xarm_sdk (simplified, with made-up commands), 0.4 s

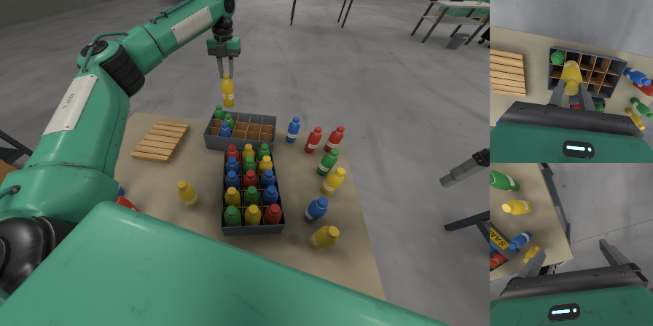R 432 -384 297, 0 0 -100, 0 -100 0, 110. L 754 305 293, -1 0 -100, 14 -99 0, 28. Base. Head 18 51. Camera 128 22 587, 59 19 -78, 31 -95 0
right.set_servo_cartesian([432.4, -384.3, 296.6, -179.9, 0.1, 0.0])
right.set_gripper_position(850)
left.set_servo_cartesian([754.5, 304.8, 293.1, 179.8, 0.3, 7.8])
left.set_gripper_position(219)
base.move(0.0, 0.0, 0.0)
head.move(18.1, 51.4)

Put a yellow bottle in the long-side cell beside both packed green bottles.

right.set_servo_cartesian([432.1, -384.1, 296.9, -179.9, 0.1, 0.0])
left.set_servo_cartesian([764.5, 298.7, 288.8, 179.8, 0.0, 7.8])
left.set_gripper_position(0)
head.move(17.9, 51.4)
